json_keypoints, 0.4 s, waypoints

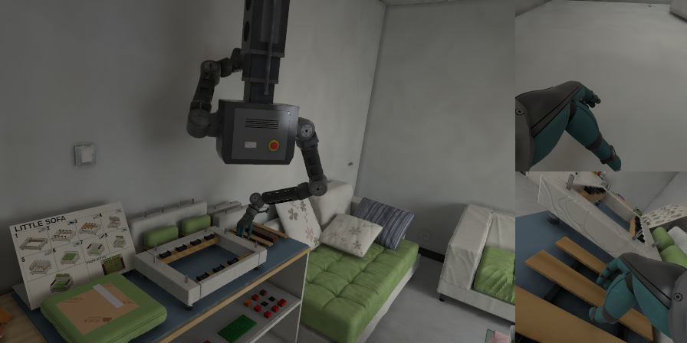R 168 -47 44, -1 0 -100, -56 83 1, 45, tips 15 17 124, 23 77 125, 6 77 125, -10 40 66. L 530 -138 911, 67 51 -54, -71 65 -27, 96, tips 15 12 123, 21 -106 124, 4 -106 125, -13 -107 122. Base. Camera -1442 463 864, 92 -31 -25, -30 -95 9
{"right": {"points": [169.2, -47.0, 163.9, 186.3, -73.8, 43.6, 149.6, -19.8, 44.1], "thumb": [15.0, 16.8, 124.0], "index": [23.5, 76.7, 125.3], "middle": [6.3, 77.4, 124.9], "ring": [-10.0, 40.2, 65.9]}, "left": {"points": [449.4, -199.2, 976.5, 488.1, -100.5, 895.8, 570.9, -175.5, 927.1], "thumb": [15.1, 12.0, 123.1], "index": [21.1, -105.7, 124.2], "middle": [4.0, -106.2, 125.3], "ring": [-12.5, -106.9, 121.5]}, "base": [0.0, 0.0, 0.000]}

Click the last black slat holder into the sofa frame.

{"right": {"points": [169.1, -47.0, 158.9, 186.1, -73.6, 38.6, 149.8, -20.0, 39.1], "thumb": [15.2, 18.7, 124.1], "index": [23.5, 74.5, 125.4], "middle": [6.3, 72.7, 125.0], "ring": [-10.0, 40.2, 66.1]}, "left": {"points": [449.2, -199.5, 976.7, 488.1, -100.9, 895.9, 570.7, -175.9, 927.3]}, "base": [0.0, -0.1, 0.000]}
